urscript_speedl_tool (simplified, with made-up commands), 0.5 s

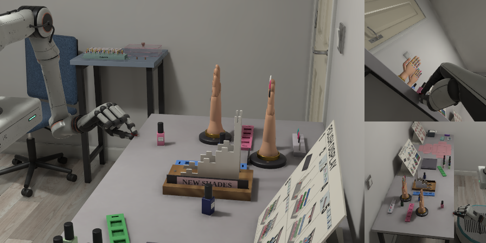R -183 617 1638, 78 42 -46, 40 -91 -13, 0, tips 22 57 176, 24 77 178, 9 63 89, -14 60 80, -31 59 73. Base. Camera 627, 0 33 94, 100 1 0

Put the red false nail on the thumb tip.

speedl(in_tool([-0.002, 0.021, -0.011, 0.00, 0.00, 0.00]), a=5)
rq_move(255)
set_thumb([0.000, 0.000, 0.000])
set_index([0.000, 0.000, 0.000])
set_middle([0.000, 0.000, 0.000])
set_ring([0.000, 0.000, 0.000])
set_little([0.000, 0.000, 0.000])
set_base([0.000, 0.000, 0.000])
